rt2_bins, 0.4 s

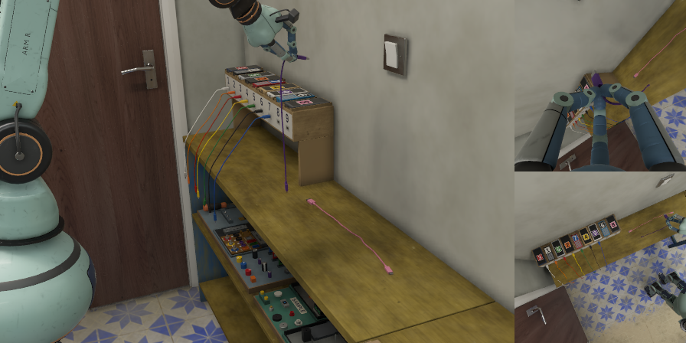R 597 67 1207, 71 20 -67, -69 2 -72, 0, tips 0 -7 146, 9 3 147, -6 3 148. Base. Camera -37 -1132 1460, 38 85 -37, 90 -42 -5

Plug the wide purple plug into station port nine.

0 128 128 128 128 128 128 255 128 128 128 128 128 128 128 128 128 97 165 128
